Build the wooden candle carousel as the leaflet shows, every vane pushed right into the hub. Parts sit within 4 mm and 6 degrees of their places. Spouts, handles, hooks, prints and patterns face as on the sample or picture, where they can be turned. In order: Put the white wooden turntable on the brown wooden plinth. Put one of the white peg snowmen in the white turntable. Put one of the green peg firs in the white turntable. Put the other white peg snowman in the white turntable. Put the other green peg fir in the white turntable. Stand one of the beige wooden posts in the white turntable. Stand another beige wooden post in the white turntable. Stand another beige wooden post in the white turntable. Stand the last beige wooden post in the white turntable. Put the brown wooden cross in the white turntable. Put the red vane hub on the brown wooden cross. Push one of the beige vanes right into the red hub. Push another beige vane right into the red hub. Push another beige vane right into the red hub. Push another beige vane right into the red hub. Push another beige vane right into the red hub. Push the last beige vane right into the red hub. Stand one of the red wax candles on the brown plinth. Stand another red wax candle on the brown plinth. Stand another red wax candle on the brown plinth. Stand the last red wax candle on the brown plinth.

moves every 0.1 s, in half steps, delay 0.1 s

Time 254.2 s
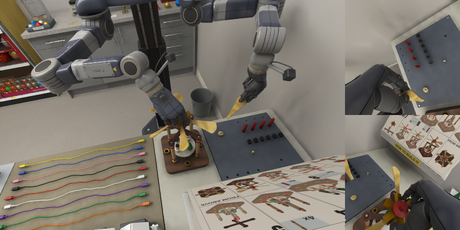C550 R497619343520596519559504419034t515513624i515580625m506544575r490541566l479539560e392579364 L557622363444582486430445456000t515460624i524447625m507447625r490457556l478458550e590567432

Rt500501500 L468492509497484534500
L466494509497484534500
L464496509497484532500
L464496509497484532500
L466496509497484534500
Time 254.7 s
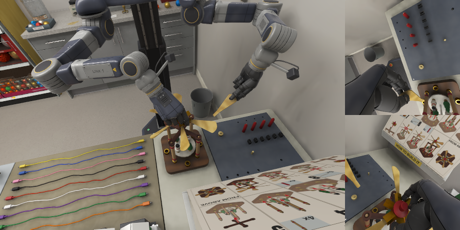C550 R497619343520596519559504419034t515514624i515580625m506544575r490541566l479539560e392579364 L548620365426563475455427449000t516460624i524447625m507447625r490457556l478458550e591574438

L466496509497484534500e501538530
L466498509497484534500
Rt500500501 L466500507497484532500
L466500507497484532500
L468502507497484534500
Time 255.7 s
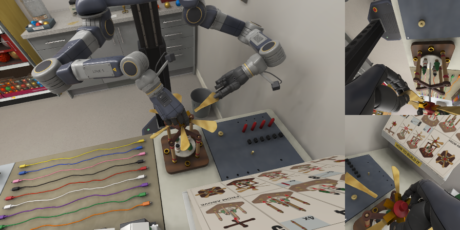C550 R497619343520596519559504419034t515513625i515580625m506544575r490541566l479539560e392579364 L532618366415510448521416449000t516460624i524447625m507447625r490457556l478458550e586601454

L480500491
L486500494500500500500
hold
L498498502
hold
L496498502
R498498502500504496500 L492500502498500502500
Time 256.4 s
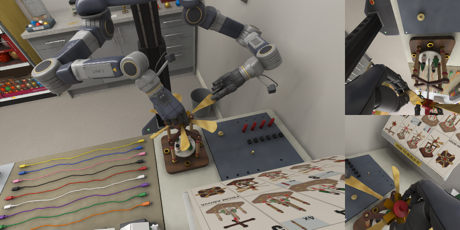C550 R497619343520596519559504419034t515513624i515580625m506544575r490541566l479539560e392579364 L529618364416507447525417450000t516460624i524447625m507447625r490457556l478458550e585604454

R498498502502506492500 L490500502496502502500
L490500502496502502500
L490500500
R500500502 L490500498
R502500504 L492500496
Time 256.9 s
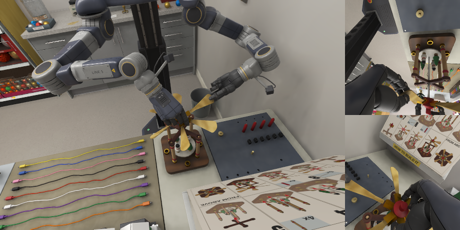C550 R497619343524595519557502418034t515513624i515580625m506544575r490541566l479539560e391581364 L527619364415504447526416451000t516460624i524447625m507447625r490457556l478458550e584606454

L492500496e504494492
R502498504 L492500498
L492498500
R500498504 L494498500
Rt502501501
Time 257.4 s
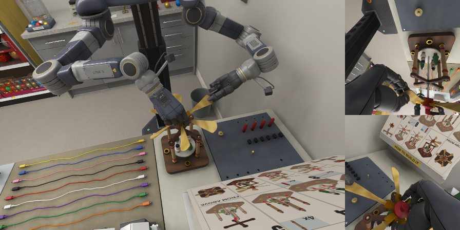C550 R498619343524595519556502417034t514513624i515581625m506544575r490541566l479539560e392581364 L526619363415505447525416451000t516460624i524447625m507447625r490457556l478458550e585605453

Ri501499501
Lt503484494i498507497m499506497l500500501
L494498498t504474488i497512495m499511495r500500501
R502500506t503502500i501498500 L492498496502500500500t505469484i496515493m498514493
L492498496
R504500508 L492498496t505469484i495516493m498515492r500500499
R504498508t504502500 L490500496
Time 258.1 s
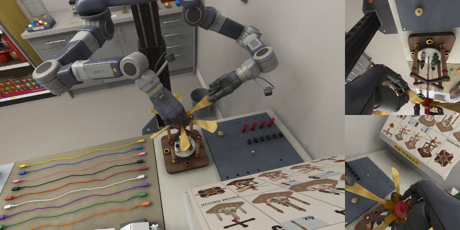C550 R498619343524595519556502417034t514513625i515581626m506544575r490541566l479539560e392581364 L526619363415505448525417450000t516459624i525447625m506447625r490457557l478458551e585604452

R506498508 L486500494
R506498510i501497499 L482498493
R506498510 L482498493
R506498510t506503499 L482498493
L482500493
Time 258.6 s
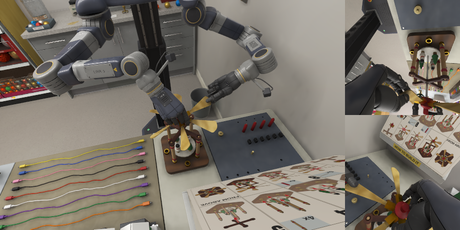C550 R498619343523595519556503417035t513513625i514581625m506544575r490541566l479539560e393581364 L524619361415506447525417450000t516459624i525448625m506447625r490457556l478458551e585605450

Ri502497500 L484500493
Rt507503500 L484498495
R506498510i502496500 L486498494
Ri502496501m501500499 L486498494
R508498512t508504501
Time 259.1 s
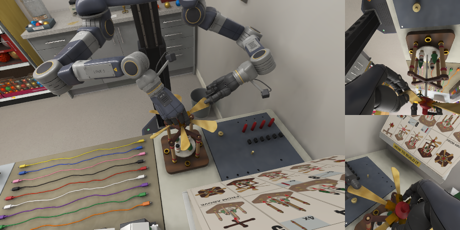C550 R498619343523595519556503417035t513513624i514581625m506544575r490541566l479539560e393581364 L523619360415506447525417450000t516459624i525448625m506447625r490457556l478458551e584605449

Ri502495501
Rt509504501i503495500
Rt509505500
Ri503495500
Rt509506500i503495500
Rm499500500
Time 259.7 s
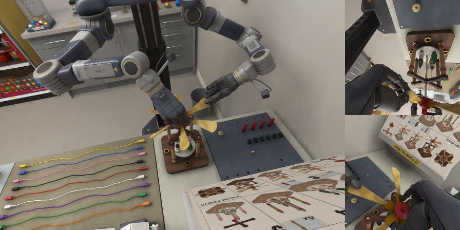C550 R498619343523595519556503417035t514512624i514581626m507544574r490541566l479539560e393581364 L523619360415506447525417450000t516459624i525448625m506447625r490457556l478458551e584605449

R504500508t510506500i503494500 L488498498
R498500506m499500501 L490500500498500502500
R496500504 L492502502498498502500
R496500504 L494500504498498502500t504476489i495512495m499510495
Rt506506500m501500500 L496500504t501491497i498504498m500504498
R500498504500500498500i501496499 Lt500501500i500499500m500499500
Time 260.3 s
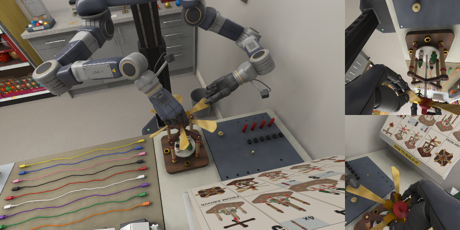C550 R497619343524595519556503418033t519513625i517579626m506544575r490541566l479539560e391581364 L523620361416504447526417452000t516459624i525448625m506447625r490457556l478458551e584606451

Rt503506499i500496499 Lt500502500i501498500m501498500
Rt502505499i500497499 Lt500503500i501497500m500497500
Rt500504500 Lt500504500i501496500m500496500
Rt498503500i499499500 L498498502t500505500i500495500m500495500r500502504l501502502
Rt497501500i499500500 Lt500503500i499496500r500501504l500501502
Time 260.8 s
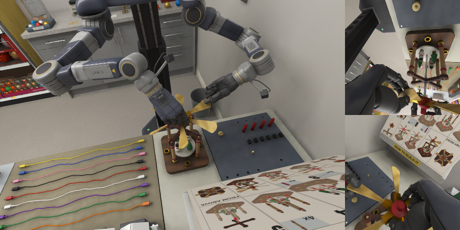C550 R497619343524595519557502418029t521517624i517577625m507544575r490541566l479539560e391582364 L522620361416504447527417452006t515464624i526443625m506443625r490457556l478458551e584606451

Rt497500500 Lr500502507l501502505
Rt497499500i499501500 Li499499500l500500504
Rt497499500 Lr500500504l500501503
Rt497499500 Li499500500r500500502l500500502
R498498502t497498500i499501501 Lr500500502
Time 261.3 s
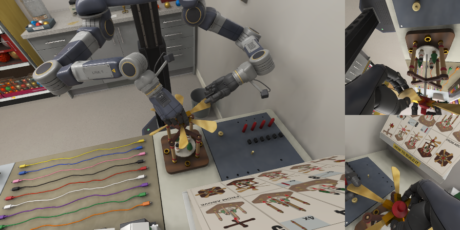C550 R497619343524595519557502418030t517517624i515578625m507544575r490541566l479539560e391582364 L523620361416504447527417452011t515466624i524440625m506440625r490459563l478460557e584606451

R498490502i500501501e502488498 L506498508l501500502
R498480502t498498500i500501500 L514498514r500500502
R498468502t500498500 L525498521
R498458502t501499500 L531496525l500500501
R498454502 L527496521
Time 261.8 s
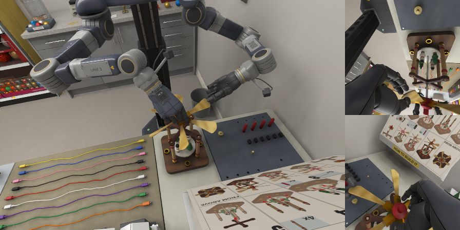C550 R497615343524595519556502417032t514514624i515579625m507544575r490541566l479539560e391579364 L526620363416504447527417452011t515466624i524440625m506440625r490459566l479461559e584606454

R498454502 L519498515
R498464502e502480498 L508498508
R498476502e504480498
R498488500 L498500502
hold
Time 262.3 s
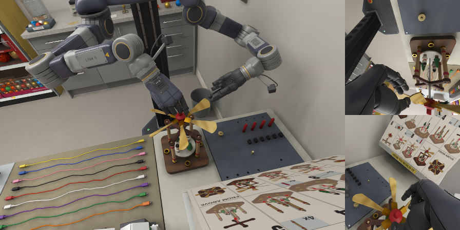C550 R497605343524595519556502418033t515514624i515580625m507544575r490541566l479539560e392573363 L531619366416504446527417452011t515466624i524440625m506440625r490459566l479461560e584606457

hold
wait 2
Rt500497501i501504501m499500504
Rt500489501i503513501m499505521
Rt500481500i505517501m498527543
Rt500479498i506520498m499551544
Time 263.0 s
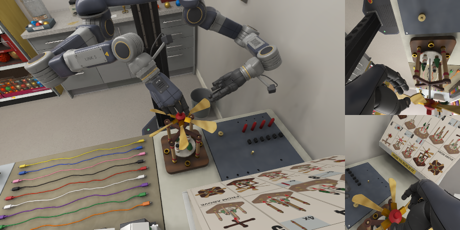C550 R497605343524595519556502418039t515510625i516585626m506543581r490541566l479539560e392573363 L531619366416504447527417452011t515466624i524440625m506440625r490459566l479461560e584606457

Rt500484498i506513498m500551528
Ri504508498m503537509
Rm502519500
hold
B501500500
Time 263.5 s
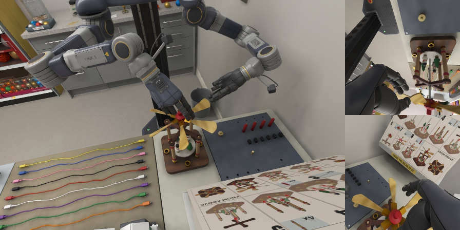C550 R497605343524595519556502418096t515488623i523606624m506604626r490541566l479539560e392573363 L531619366416504447527417452011t515466624i524440625m506440625r490459566l479461560e584606457

Rm500501500 B508500500
B520500500
B529500500
B530500500
B521500500
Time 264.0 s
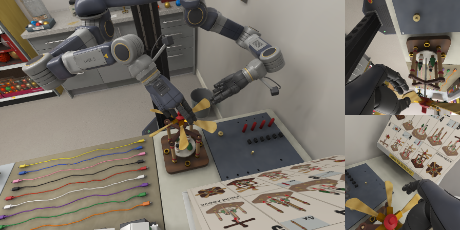C550 R499605335524595519556502417096t515488623i523606624m506606625r490541566l479539560e395573353 L532619358416504446527417452011t515466624i524440625m506440625r490459566l479461560e586606446

R496496508
hold
hold
hold
hold
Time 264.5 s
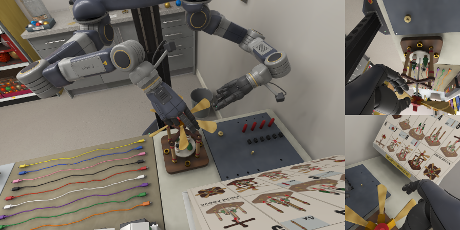C550 R499604332524595519557502418096t515488623i523606624m506606625r490541566l479539560e394572351 L533619355416504447527416452011t515466624i524440625m506440625r490459566l479461560e586606445

hold
hold
hold
L496496508498500500500
hold
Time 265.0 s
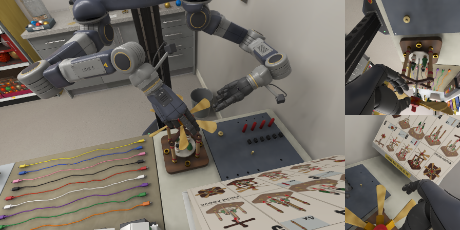C550 R500605331524595519557502418096t515488623i523606624m506606625r490541566l479539560e395573351 L533619354416504447527417452011t515466624i524440625m506440625r490459566l479461560e586606445

hold
hold
hold
L498498502
hold
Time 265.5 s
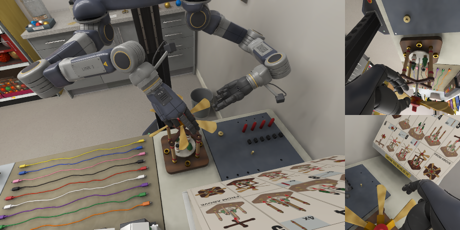C550 R500605331524595519556502418096t515488623i523606624m506606625r490541566l479539560e395573351 L533619354416503447527416452011t515466624i524440625m506440625r490459566l479461560e586606445

hold
hold
hold
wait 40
R498496506498502502500t500509501i500493501m500496500 L498498502500502496500t500505500i500495500m500496500
R496492512496508504500t500517501i500485501m500488500 L502496502500506492500m500495500
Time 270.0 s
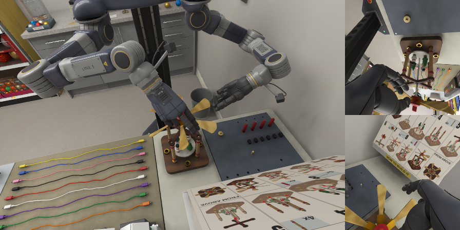C550 R500605331524595519556502418096t515488623i523606624m506606625r490541566l479539560e395573351 L533619354416503447527416452011t515466624i524440625m506440625r490459566l479461560e586606445

R495488520492514506500t500516501i500486501m500488500 L510494500495512484500
R493488528488520510500t500513500i500489500m500488500 L520494499493518478500i500498500
R493490534484524513500t500514500i500489500m500488500 L534494501493520474500
R495494536484528515500t500514500i500489500m500488500 L544492501493522472500
R495500538484528515500t500514500i500489500m500488500 L552490500493522472500
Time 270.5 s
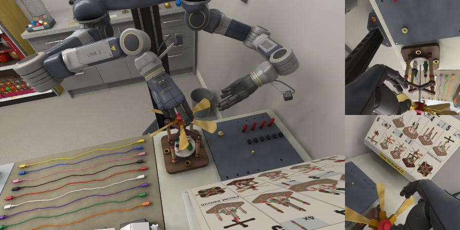C550 R498603337518598506541498409059t515512624i523584626m506588625r490541566l479539560e401563350 L539619354411517459504411454021t515471624i524435625m506435625r490459566l479461560e591597439

R493504536484526513500t500510500i500488500m500488500e552460496 L552488500493522472500
R493510528488522510500t500509500i500488500m500488500 L548488500493522472500
R495518522490516508500t500506500i500494500m500488500 L542488501491522472500
R496524514494510506500t500502500i500494500m500495500 L540490499491520470500e507458482
R496526506498506502500t500502500m500495500 L540492499493520470500e508454486
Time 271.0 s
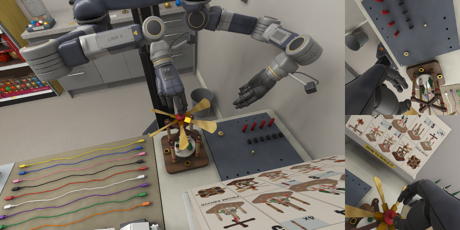C550 R497606344508599491523490403028t515526624i523569626m506569625r490541566l479539560e413557349 L553617354411539476472412463021t515471624i524435625m506435625r490459566l479461560e593585433

R496516502t501504499i500495499m500498499 L540494501493522472500
R496504502500500500500t500501500i500499500m500498500 L538494501493522472500
Rt500504499i500497499m500498499l500500499 L536494501491522470500
Rt500498500i500501500m500501500l501500500 L538494503491522470500
Rt500499500m500500501 L538494503493522472500
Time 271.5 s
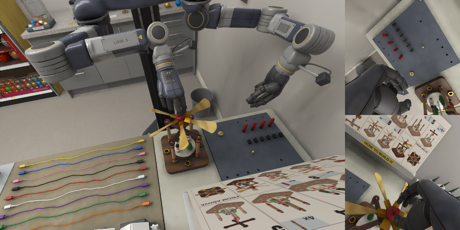C550 R497609344507599491521490403021t515529624i523564625m506566625r490541566l479539559e413558349 L565616355421561490442421478021t515471624i524435625m506435625r490459566l479461560e595576431

Rt500498501m500500501 L538496501493522472500
L536496501493522472500
L536496501491522472500e502472504
L536498503491520470500
R498500502 L536498503493522470500
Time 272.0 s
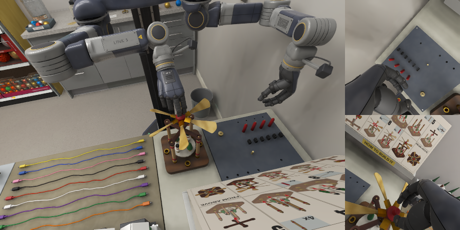C550 R497609344507599491521490403023t515527625i523566625m506566626r490541566l479539560e413558348 L577616355438579500421438498021t515471624i524435625m506435625r490459566l479461560e595569433

L536502503493522472500
L536504503491522472500
L538510503491522472500
L540514503493522472500
L542522503493520470500e501496518
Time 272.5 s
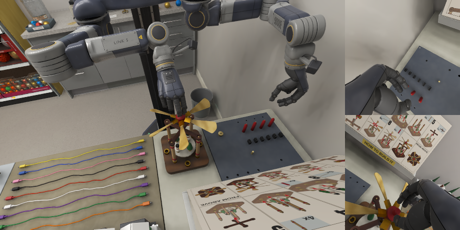C550 R497609344507599491521490403023t515527625i523566625m506566626r490541566l479539560e413558348 L589619355462592505410462519021t515471624i524435625m506435625r490459566l479461560e595567437

L544530505491520470500
L544534505491522472500
L542536505491522472500
L532532503493520472500
L522524503493518476500
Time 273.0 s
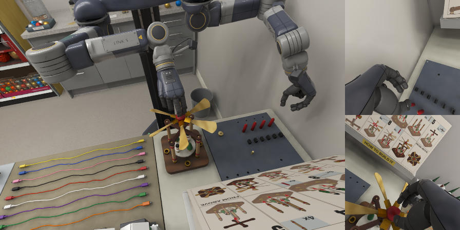C550 R497609344507599491521490403023t515527625i523566625m506566626r490541566l479539560e413559349 L602628356488599503409488540021t515471624i524435625m506435625r490459566l479461560e596570444

L510512502495514482500
L500504502496508490500
L496498502498504494500
hold
hold
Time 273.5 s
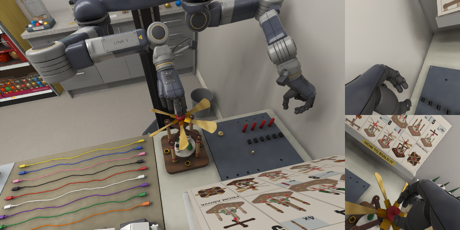C550 R497609344507599491521490403023t515527625i523566625m506566626r490541566l479539560e413559349 L605631356500600500413500548021t515471624i524435625m506435625r490459566l479461560e595571447

hold
R498506502498500500500
R498514502 L498498502
R498516502498500500500
R496516502
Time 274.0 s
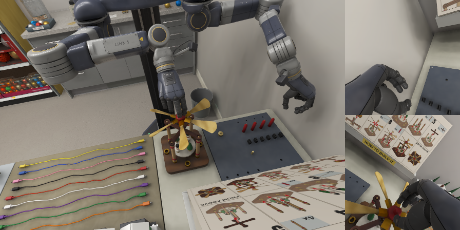C550 R497611344507599490521489403023t515527625i523566625m506566626r490541566l479539560e414560348 L605631356500600500412500548021t515471624i524435625m506435625r490459566l479461560e595571447

R496510504
hold
R498498502
Rt500505500i500497500m500495500
Rt500506500i500496500
Rt500506500i500496500m500494500
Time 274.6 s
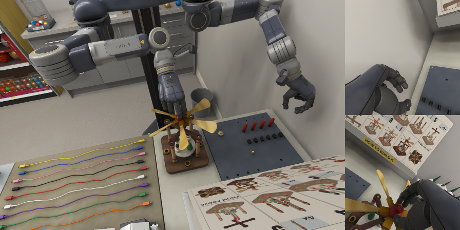C550 R497613344507599490521488403022t515528625i523565625m506565626r490541566l479539560e414561348 L605631356500600500412500548021t515471624i524435625m506435625r490459566l479461560e595571447

Rt500505500i500496500m500494500
Rt500505500i500496500m500494500
Rt500500499i500496500m500499499
Rt500500499i500495500
Rt500506498i500499499m500496498
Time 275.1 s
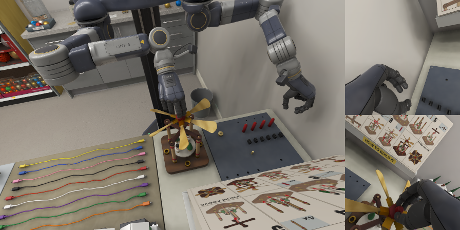C550 R497612344507599490521488403011t515533625i524559626m506559626r490541566l479539560e414561348 L605631356500600500412500548021t515471624i524435625m506435625r490459566l479461560e595571447

Rt501514497i499497499m500493498r500500498l500500498
Rt501517495i499496498m499491497r500500497
Rl500500497
Rt501514496i499494498r500500497
Ri499493498m500493497r499500497l501500498
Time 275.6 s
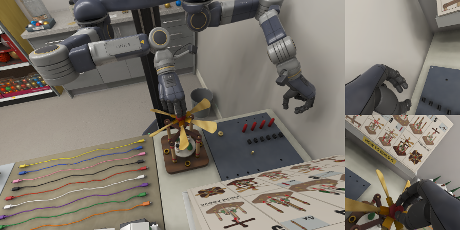C550 R497613344507599490521488403007t516536624i524559625m506557625r491541563l479539557e414561348 L605631356500600500412500548021t515471624i524435625m506435625r490459566l479461560e595571447

Rl501500498
Rr500500497l500500498
R498500502500502500500
R498500500500504502500t500513495i498493497r500501497l500500498
R498500500500506502500
R498500500502512502500
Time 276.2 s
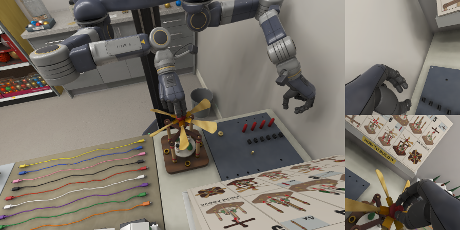C550 R497613344506599490520489403007t516536625i524559626m506557626r490541559l479539554e415561348 L605631356500600500412500548021t515471624i524435625m506435625r490459566l479461560e595571447

R498498500506518504500r500501498l500501498
R500498500506520504500
R500498500504520504500e526492501
R498498500502516504500r499502499l500501499
R498498500502510502500
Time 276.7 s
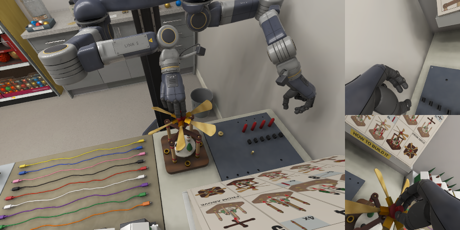C550 R497613344501600493505493400007t515536624i523559625m506557626r490542556l478540551e421560348 L605631356500600500412500548021t515471624i524435625m506435625r490459566l479461560e595571447

R498498502502500500500
R496498502500490500500
R496498502500478500500
R496498502500470500500
R496498500500466500500
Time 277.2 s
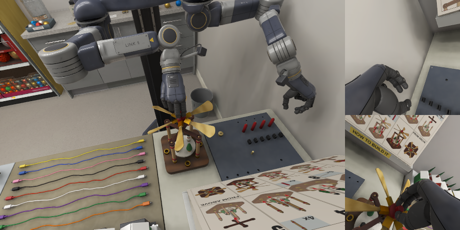C550 R497613344500600494509494401007t515536624i523559625m506557626r490543555l478541551e420560348 L605631356500600500412500548021t515471624i524435625m506435625r490459566l479461560e595571447

R496498500500464500500
R496498502500462498500e454502503
R496498502500462498500
R496498500500462500500
R498498500500462500500
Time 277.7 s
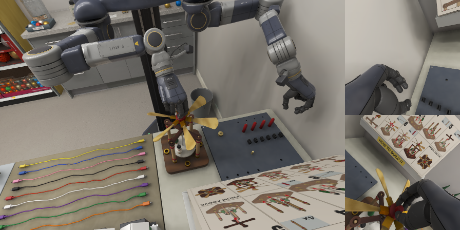C550 R497613343502600495542494409007t515536624i523559625m506557626r490543555l478541551e408561349 L605631356500600500412500548021t515471624i524435625m506435625r490459566l479461560e595572447

R498498500500462498500e460508507
R496498502500462498500
R496498500500464500500
R496498500500468500500
R498498500500476498500
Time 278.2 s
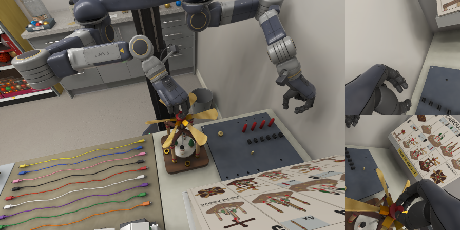C550 R497613343504600496573495432007t515536624i523559625m506557626r490543555l478541551e396565351 L605631356500600500412500548021t515471624i524435625m506435625r490459566l479461560e595571447

R498498502500486498500
R498498502500494500500
hold
hold
R496498502
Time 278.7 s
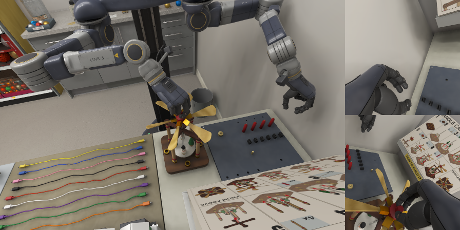C550 R497613343505600497579494439007t515536624i523559625m506557626r490543555l478541551e395566351 L605631356500600500412500548021t515471624i524435625m506435625r490459566l479461560e595572447

hold
R496500504498500500500t500513496i499492498m500494498l500501500
R498502504498500502500
R498502504498500504500
R496504504t500514495i498492497
R496504504498504502500t500516495m500493497
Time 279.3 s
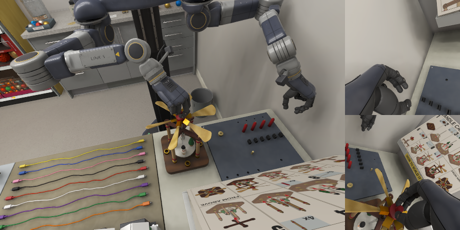C550 R497613343503600495579495439007t515536624i524558625m506557626r489544555l478542551e396565351 L605631356500600500412500548021t515471624i524435625m506435625r490459566l479461560e595571447

R496504502500510500500t501518493i498491496m500492496
R498504502500518500500t501519493i498490496e516492495
R498504504500526500500
R498502504500532500500
R498502502500530500500
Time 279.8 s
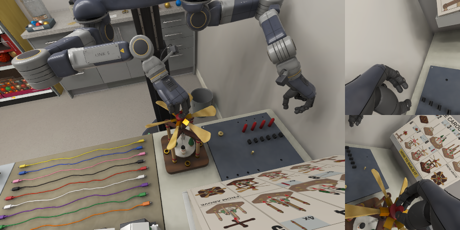C550 R497613344502600494566494425006t514536624i524558625m506558626r489544555l478542551e400563350 L605631356500600500412500548021t515471624i524435625m506435625r490459566l479461560e595571447

R498502502500522500500e524490497
R496502502502516502500t503518493m499491496
R496500502
R496498502500502500500
R498498502500498500500t504515495i498492497m500492497
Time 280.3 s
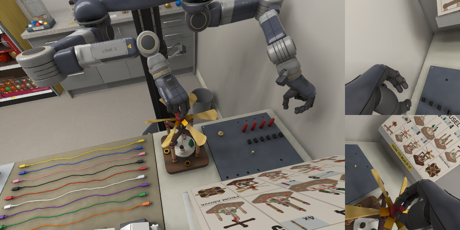C550 R497613344501600495557495418006t514537624i524558625m506557626r489544555l478542551e404562349 L605631356500600500412500548021t515471624i524435625m506435625r490459566l479461560e595572447

R498498500500492500500t503512496i498493497m501493497
R498498502500486500500
R496498502500480500500
R496498502500476498500m499494498
R496498500500478498500
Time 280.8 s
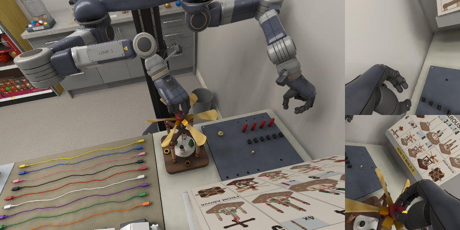C550 R497613344502600495568495427007t516536624i523559625m507557626r489544555l478542551e400564350 L605631356500600500412500548021t515471624i524435625m506435625r490459566l479461560e595571447

R496498500500484500500e488498504
R498498502500490500500
R498498502500494500500
hold
hold
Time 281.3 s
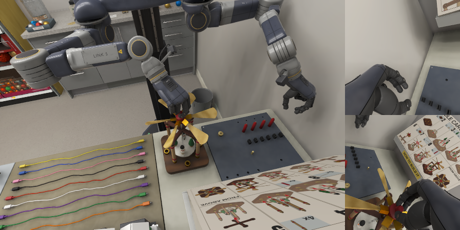C550 R497613344502600495575495434007t516536624i523559625m506556626r489544555l478542551e397564351 L605631356500600500412500548021t515471624i524435625m506435625r490459566l479461560e595572447

R498500502
R498504502498502502500
R498504502498504502500
R498502502500510500500t500514495i499491497
R498502502500518500500t500516495i498490497m500494497
R498502502500526500500t501518494i498490496m500493496
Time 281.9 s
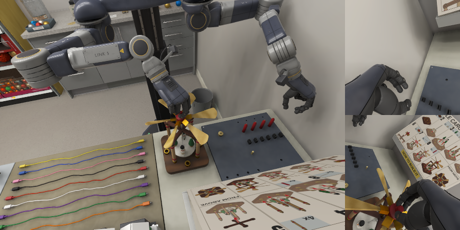C550 R497613343502600494572495431007t516536624i523559625m506556626r489544555l478542551e399563350 L605631356500600500412500548021t515471624i524435625m506435625r490459566l479461560e595572447

R498502502500532500500i498489496m500492496
R498502502500532500500i498490496
R498502502500524500500
R496502502500514500500
R496500502e508494500
